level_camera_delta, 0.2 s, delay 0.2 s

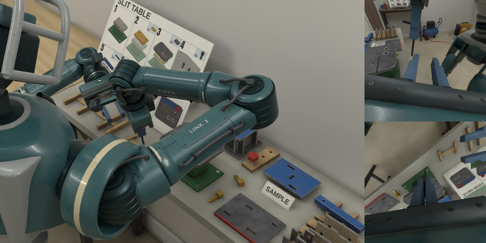R -101 891 1088, 8 95 30, -39 -24 89, 4. L -171 905 1165, 42 23 -88, -90 23 -37, 26. Base. Camera 1070, 0 62 78, 100 0 0

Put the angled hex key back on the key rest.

R459505499510495497496 L500500500500500500500 B500500500
